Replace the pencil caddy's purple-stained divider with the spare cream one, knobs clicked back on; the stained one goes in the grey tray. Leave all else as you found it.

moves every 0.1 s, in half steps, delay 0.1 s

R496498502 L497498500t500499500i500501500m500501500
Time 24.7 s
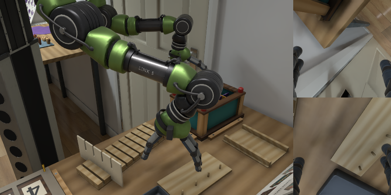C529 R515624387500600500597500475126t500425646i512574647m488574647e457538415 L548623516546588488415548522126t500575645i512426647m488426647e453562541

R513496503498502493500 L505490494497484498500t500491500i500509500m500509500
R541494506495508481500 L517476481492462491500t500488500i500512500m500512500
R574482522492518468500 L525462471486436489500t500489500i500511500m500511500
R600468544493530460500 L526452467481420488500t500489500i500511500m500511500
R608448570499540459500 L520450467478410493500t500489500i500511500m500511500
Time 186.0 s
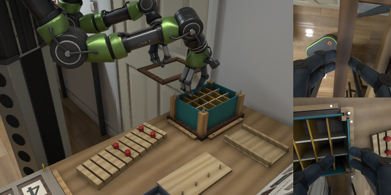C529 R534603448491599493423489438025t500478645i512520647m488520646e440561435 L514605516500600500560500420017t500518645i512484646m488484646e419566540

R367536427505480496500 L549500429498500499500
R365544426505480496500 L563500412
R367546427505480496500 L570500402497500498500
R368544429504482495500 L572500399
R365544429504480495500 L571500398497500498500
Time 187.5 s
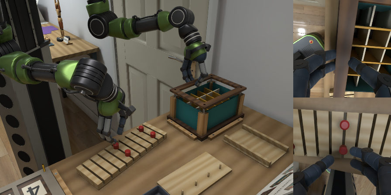C529 R474622415500600500445500417025t500478645i512521647m488521646e388566441 L543608475502600498561497421017t500518645i512484646m488484646e455566529

hold
L499498502501502498500
L499500502502504497500
hold
L497502500
L497508500
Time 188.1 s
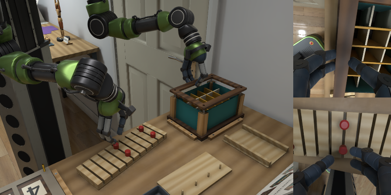C529 R474622415500600500445500417025t500478645i512521647m488521646e388566441 L543608475503600499560497420017t500518645i512484646m488484646e455566529

L497516500
L499522502
L499524502
L499518502i500519492m500517493
hold
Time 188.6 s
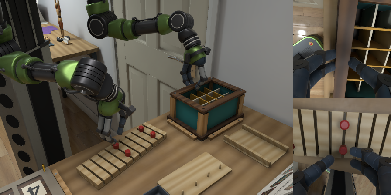C529 R474622415500600500445500417025t500478645i512521647m488521646e388566441 L543613475503600499560497420017t500518645i512484647m488484646e454566529

hold
R497498500 L497498500
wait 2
R499514502500498500500 Lt500489496i500510497m500509497
R500528500 L497496500t500501500i500501500m500501500
R500538500 Lt500501500i500499500m500499500
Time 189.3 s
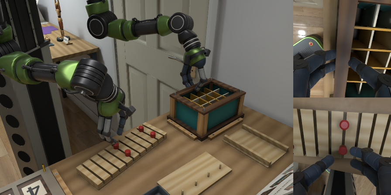C529 R474623415500600500445500416025t500478645i512521647m488521646e388566441 L543613475503600499560497420018t500518645i512484647m488484646e454566529

R498538499t500503500i500496500m500496500 L499492502t500502500i500497500m500497500
R497528500t500504500i500495500 L499464502t500503500i500496500m500496500
R497516500500500500500i500495500m500495500 L499436504t500499500i500500499m500500499
Rt500504500i500495500m500495500 L502424527t500500499i500498500m500499500
Rt500504500i500495500m500495500 L505434549t500499500
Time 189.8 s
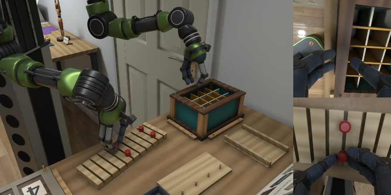C529 R474630415500600500445500416016t500482645i512516647m488516646e389566441 L544605476503600498560497420023t500521645i512481646m488481646e455566529

Rt500504500i500495500m500495500 L505458546t500501500m500499501
Rt500504500i500495500m500495500 L502480530m500499501
Rt500499500i500498500m500495500
Rt500502499i500497499m500498499 Lm500499500
Rt500507497i500494497m500496497
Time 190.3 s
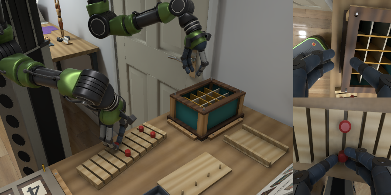C529 R474630415500600500445500416011t500484646i512512647m488511647e389566441 L544600482503600498560497420025t500522645i512479647m488479647e455566530

Rt500511496i500493497m500495497
R499484502t500509497i500495498m500496498 L497498500
R499456502i500495498m500495498
R513430515
R538418539i500493497
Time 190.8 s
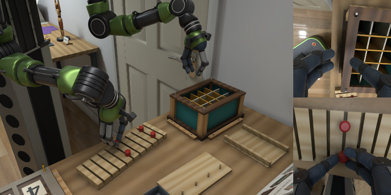C529 R475624415500600500445500416008t500486645i512512647m488511646e388566441 L544600482503600499560497420025t500522645i512479647m488479647e455566530

R568422565m500494498
R592436586
R607448597t500508497
R612454604t500510496i500492497m500493497
R611456605m500492497
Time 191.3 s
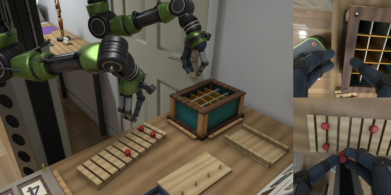C529 R493611431500600499446499416008t500486645i512511646m488511646e399568433 L544600482503600499560497420025t500522645i512479647m488479647e455566530

R611456605
R611456605
R611454605
R602458597
R586464582
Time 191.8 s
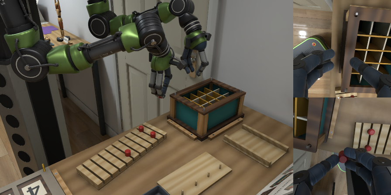C529 R514603451499600499446499416007t500486645i512511646m488511646e418567432 L544600482503600499560497420025t500522645i512479647m488479647e455566530

R562474558
R533484533
hold
hold
hold
